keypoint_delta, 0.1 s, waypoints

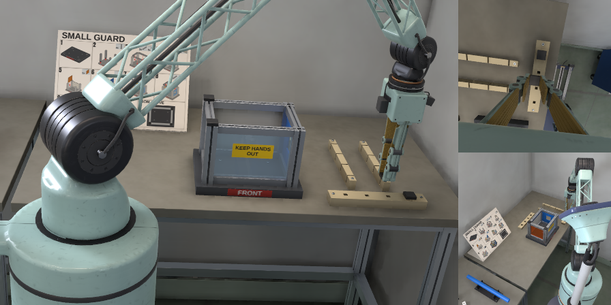R 504 786 1589, 1 100 1, 8 0 -100, 29. Base. Camera 888, 4 44 90, 100 -9 0

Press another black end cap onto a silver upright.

R450457534498500472494499528 B500501500
